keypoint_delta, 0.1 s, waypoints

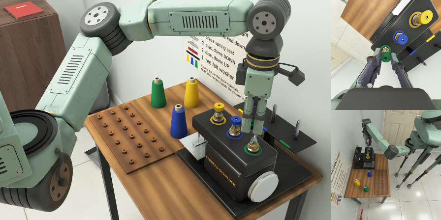R 181 490 612, -1 100 0, 29 1 96, 24. Base. Camera 715, -2 59 80, 100 3 0

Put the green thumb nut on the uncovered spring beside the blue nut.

R508511496510501506494501497 B500500500
